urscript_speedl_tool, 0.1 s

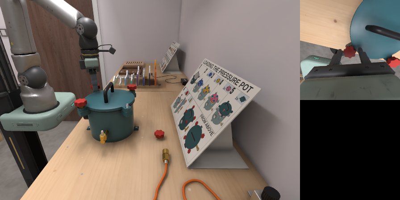R -235 229 640, 0 100 0, 35 0 -94, 53. Base. Camera 396, 0 42 91, 100 -1 0

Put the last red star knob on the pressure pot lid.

speedl(in_tool([0.003, 0.007, -0.045, 0.00, 0.00, 0.00]), a=5)
rq_move(133)
set_base([0.000, 0.000, 0.00])
